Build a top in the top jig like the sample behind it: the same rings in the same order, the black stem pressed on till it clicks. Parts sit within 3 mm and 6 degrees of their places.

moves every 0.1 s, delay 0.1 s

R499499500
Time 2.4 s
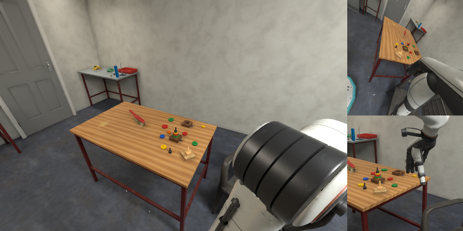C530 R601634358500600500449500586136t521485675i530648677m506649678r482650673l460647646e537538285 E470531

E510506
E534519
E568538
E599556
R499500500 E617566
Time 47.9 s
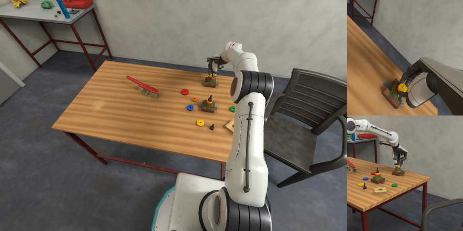C554 R570671466500600500494500600025t522541676i534588678m509588678r485560579l469560572e560579335 E512554

R500505499
R500505499
R500499499
hold
hold
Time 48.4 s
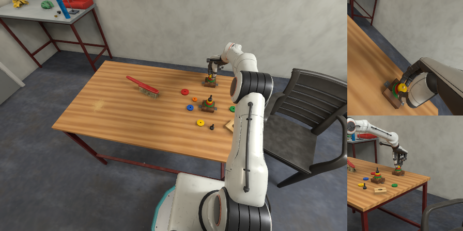C554 R570672466500600500494500600025t522541676i534587678m509588678r485560579l469560572e560579335 E512554

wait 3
Rt501509498i500496499r500501500
R501499498t500504499i500498499m500498499
R501498498t500499500i499500500m500501500r500499500
Ri499501500r500499500
Rt500499500i500502500m500502500
Rt500498500i500502500m500502500
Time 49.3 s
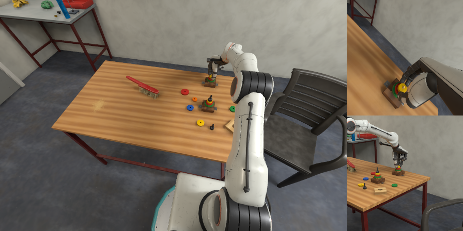C554 R570672466500600500494500600028t522539677i533589678m509589678r486560580l469560572e560579335 E512554

Rt500497500i500503500m500503500
Rt500496500i500506500m500506500r500498503l500500503
Rt500499500r500498509l501497507
R500497499t500502500i500501500m500501500r500499507l500498504
R500485498t500503500i500499500r500499504l501498506
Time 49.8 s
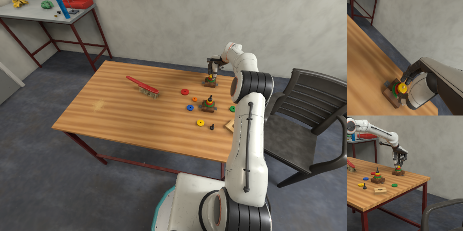C554 R570671466500600500494500600038t521536677i533595678m509596678r486557586l469557577e560579335 E512554

R499471493r500500503l501499506
R498463479501498500500l501499505
R496465463500496500500r500500503
R495471452500495500500r500500503l501499501
R494479447499495500500r500500503
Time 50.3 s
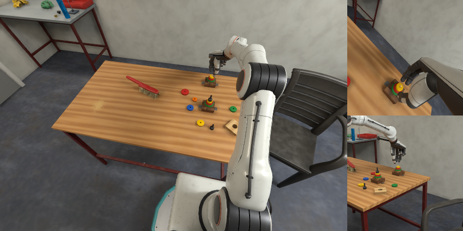C554 R568656455500600502491498600034t522538677i533594678m509594678r486557591l470556584e559559322 E512554

R494487445498495500500l500500501
R494490445498494501500
R493494444498494501500
R493496443498494500500
R493500443498494500500
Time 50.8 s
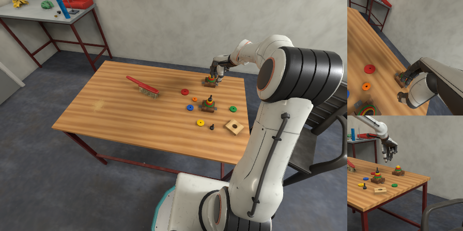C553 R565650426500600502481498598034t522538677i533594678m509594678r486557593l469556585e556540300 E512554

R494502443498494501500
R494505443498494501500
R493507443498493500500
R493511444498493500500
R494515445498494500500
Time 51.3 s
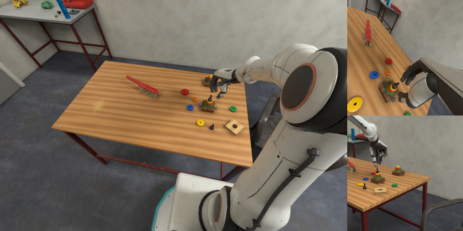C553 R561652396500600503470498595034t522538677i533594678m509594678r486557593l469556585e552532280 E512554

R494521447498495501500
R494527451498495501500
R495534458498495500500
R496537468498496500500
R498532481
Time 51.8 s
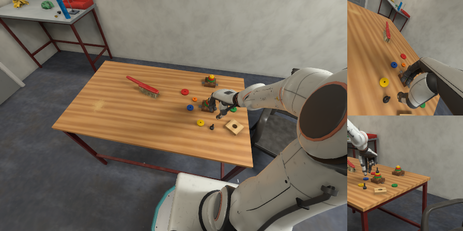C553 R558666371500600502462498592034t522538677i533594678m509594678r486557593l469556585e552530273 E512554

R500523492
R500513497
R500504499
hold
hold
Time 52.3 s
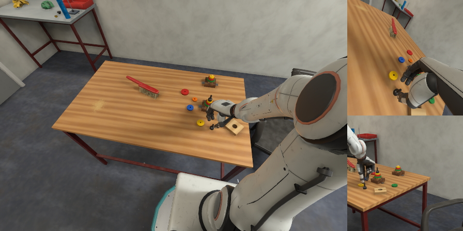C553 R558675367500600500461500592034t522538677i533594678m509594678r486557593l469556585e553531277 E512554

R502508498
R503516497
R502520498
R500519499
R500517499
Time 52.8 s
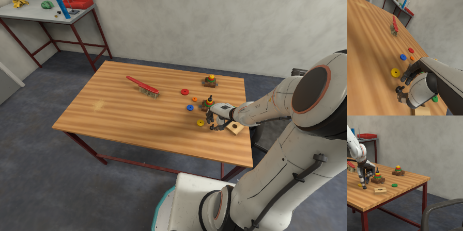C553 R558683367500600500461500592034t521538677i533594678m509594678r486557593l469556585e556533284 E512554

R500514499t500503500i500497500m500497500
R501509500t500505500i500495500m500494500
R500506499i500495500
Rt500504500i500495500m500494500
Rt500504500i500495500m500494500
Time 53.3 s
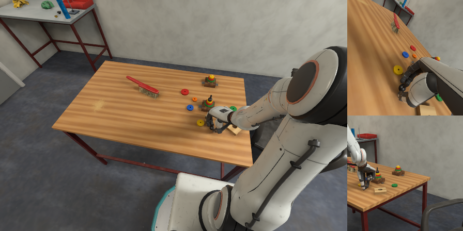C553 R559687367500600500461500592024t521543677i533588678m509587678r486557593l469556585e558535289 E512554

Rt500505500i500495500m500494500
Rt500506500i500495500m500494500
Rt500501500i500494500m500499500
R500502500t500505498i500498499m500497498
Rt501510497i499497498m499496497r500500498l501500498
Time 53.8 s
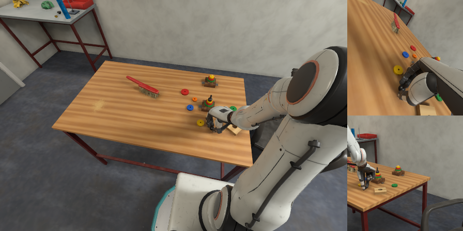C553 R559687367500600500461500592018t521543677i534582679m509583679r486557593l469556585e558535288 E512554

Rt501515496i499496498m499494497r500500496l501501496
Rt501516496r500500496
Rr500500496l501501496
R500499500i499495498r500500496l501501497
R500488501m500494498r500501496l501501497
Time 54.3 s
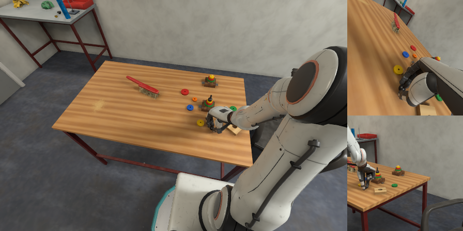C553 R559687366500600500461500592016t521545677i534583678m508582678r486557587l470557579e558535288 E512554

R500473503r500501496l500501497
R501459509
R502452516500501500500t501513497i499494498r499501496l500501497
R503453525
R504458532m500493497r500501497l500501497
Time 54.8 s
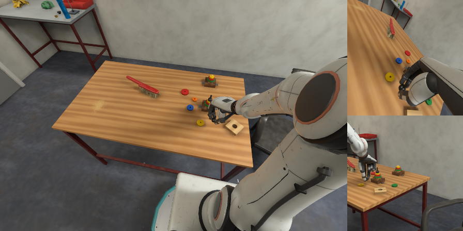C553 R559667374500600501462499592016t521545677i534583678m509583678r486558582l469559575e553531276 E512554

R506466539499501500500
R506471545r500502498
R505478548500501500500
R506482550501502500500
R506487550
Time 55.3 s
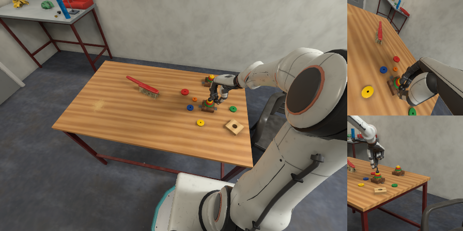C553 R562653398500600499463501593016t521545677i534583678m509583678r486560580l469559573e554534286 E512554

R506490552
R506494552502501500500
R506497552502502500500
R506500552502502500500
R506502552
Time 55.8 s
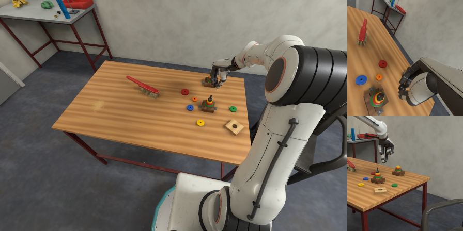C553 R565651426500600498466502594016t521545677i534583678m509583678r486560580l469559573e559545306 E512554

R506504551502501500500
R506506552502502500500
R506509551
R505511548503501500500
R505514543503501500500
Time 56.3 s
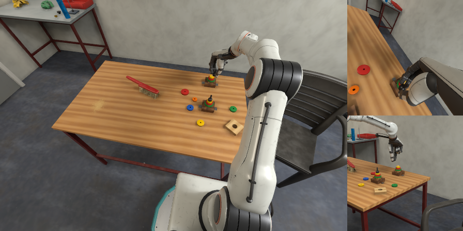C554 R569655454500600498468502595016t521545677i534583678m509583678r486560580l469559573e562566327 E512554

R504516538502501500500
R503518527502501500500
R501519513
R501513503
hold
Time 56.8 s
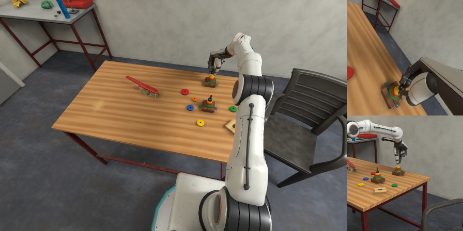C554 R570664466500600499469501595016t521545677i534583678m509583678r486560580l469559573e563584336 E512554

hold
R500499499
hold
R500501499
R501502499
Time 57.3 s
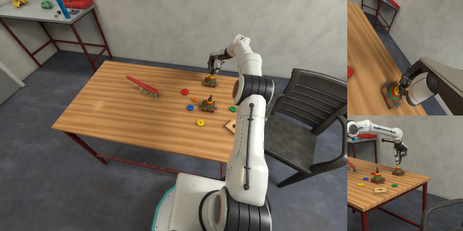C554 R570664466500600500469500595016t521545677i534583678m509583678r486560580l469559573e563583336 E512554

R501504499
R501504499
R500505499
R500505499
R500505498
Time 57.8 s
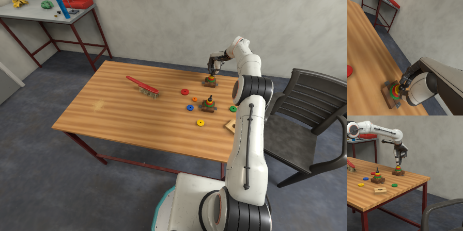C554 R570667466500600500469500595016t521545677i534583678m509583678r486560580l469559573e564585337 E512554

R500505498
R500504499
R500505499
R500507499
R500499499
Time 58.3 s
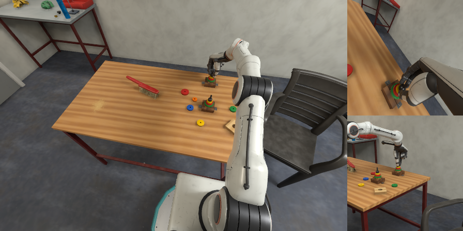C553 R570669466500600501469500595016t521545677i534583678m509582678r486560580l469559573e564585337 E512554

hold
hold
hold
hold
hold
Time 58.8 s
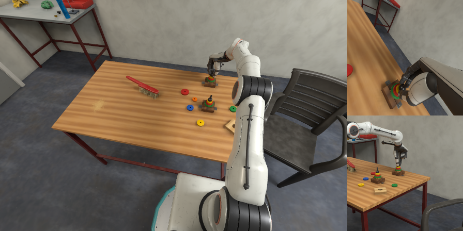C554 R570668466500600500469500595016t521545677i534583678m509582678r486560580l469559573e564585337 E512554

R500498499t501510497i499496499m500496498
Rt500503500i500499500m500499500
Rt500499500i500501500m500501500
Rt500499500i500501500m500501500
Rt500498500i500502500m500502500
Rt500498500i500502500m500502500
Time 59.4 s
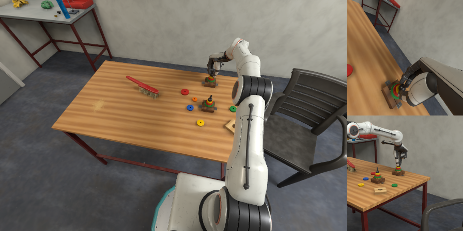C554 R570668466500600500469500595020t521543677i534585678m509584678r486560580l469559573e564585337 E512554

Rt500496500i500504500m500504500
Rt500498500m500505500r500499502l500499502
Rt500501500i500503500r500496505l500499504
R501497498r500498508l500498504
R501490498t500502499r500499506l502496505
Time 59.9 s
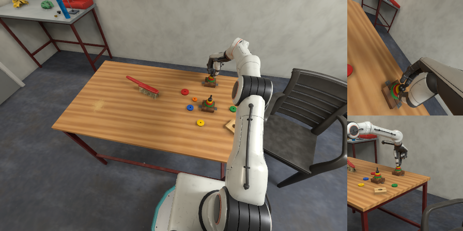C554 R570668466500600500469500595027t521541677i534589678m509590678r486557583l469558576e564585337 E512554

R501481499i499501500r500500504l501497505
R500476499r500500503l501499504
R501477497500500501500r500500503l500500503
R505478494502500501500r500500503l501500503
R509482490503500501500r500500503
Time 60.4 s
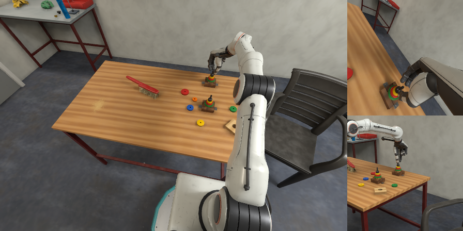C554 R570658466499600501469499595026t521542676i533590678m509590678r486557591l470555582e564580334 E512554

R510490487504500501500r500500503l500501502
R510498486504500502500
R507504490
R503506496
R500508499500500500500
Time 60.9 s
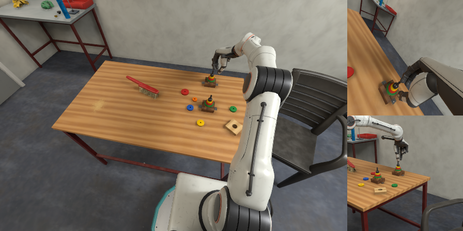C553 R575656461497600507469493595026t521542676i533590678m509590678r486557594l470556585e566572330 E512554

R500507499
R500506499
R500509499
R500512498
R500514498i501502501
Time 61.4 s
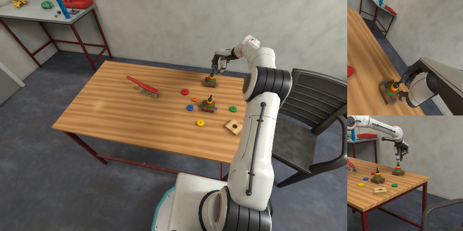C553 R575658462497600508469491595026t521542676i533589677m509590678r486557594l470556585e566572330 E512554

R500514497
R500514497
Ri501504502
Ri501505502
R500512496
R500506496i500506502
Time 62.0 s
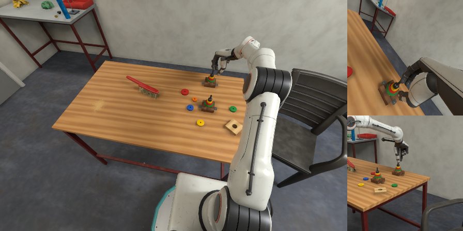C553 R575658462496600509469490595025t521542676i534588677m509590678r486557594l470556585e566572330 E512554

R500499497i500506503
R500489498i500506502
R499478496t500497500i501508501m500503499
R497467486t500492500i500508499m500509499
R496463475t500487501i500510499m500514500
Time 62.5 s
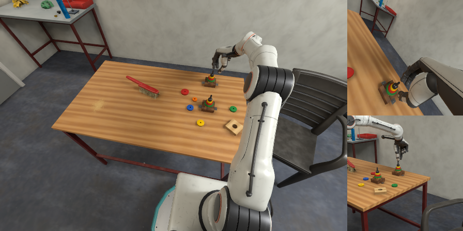C554 R574650458497600507469492595035t521539676i534598679m509594678r486557594l470556585e565567326 E512554

R496467468t500487500i500509499m500513500
R496474466t500491500
R496482472
R498488481
R499494490
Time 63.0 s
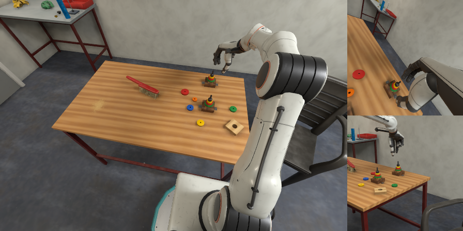C553 R572638445498600508469492595059t521526677i534607678m509607678r486557594l470556585e562551314 E512554

hold
hold
hold
hold
hold
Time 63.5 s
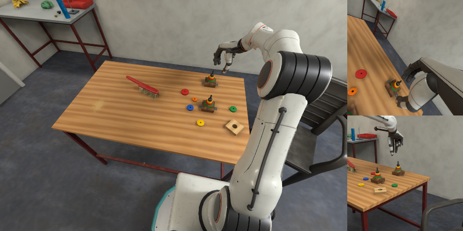C553 R572637444497600507469493595060t521526677i534607678m509607678r486557594l470556585e562551313 E512554

hold
hold
hold
hold
hold
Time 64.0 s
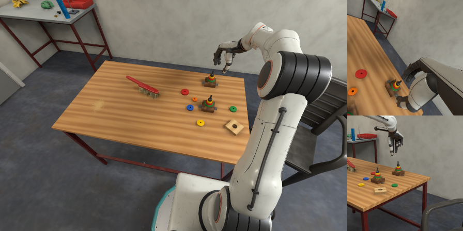C553 R572637444497600507469493595060t521526677i534607678m509607678r486557594l470556585e562551313 E512554

hold
hold
hold
hold
hold
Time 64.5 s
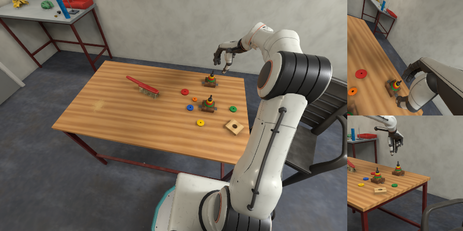C553 R572637444497600507469493595060t521526677i534607678m509607678r486557594l470556585e562551313 E512554

done
